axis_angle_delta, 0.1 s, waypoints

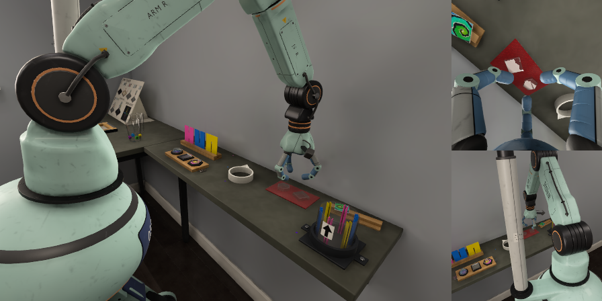R 495 80 76, 2 1 -100, -71 70 -1, 47, tips 0 -32 132, 28 16 133, -27 16 133. Base. Camera 98 -463 410, 29 88 -36, 95 -31 1

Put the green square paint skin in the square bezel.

position: 6.4 -7.0 -0.1; rotation: -0.29 0.00 0.96 2.3; gripper: 4.8; index: 0.0 0.0 0.0; middle: 0.0 0.0 0.0
base: 0.0 0.0 0.0
